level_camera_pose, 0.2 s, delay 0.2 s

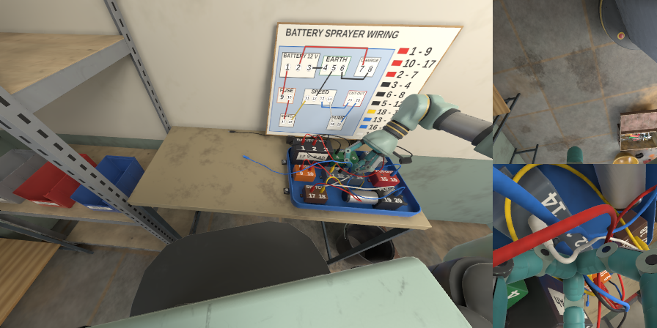R 368 453 359, -50 83 -24, -75 -56 -35, 1, tips 0 -7 131, 8 4 133, -8 4 133. L -411 205 51, 0 100 0, 99 0 17, 142, tips 0 82 147, 71 -41 147, -71 -41 147. Base. Head -10 50. Camera 530, 0 77 64, 100 0 0
R592613340450583476425444465001t500500500i500500500m500500500 L397551263500600500599500517142t500500500i500500500m500500500 B500500500 E500500

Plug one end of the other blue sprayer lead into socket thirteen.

R594614340450583476425444465000t500503498i492496493m509495493
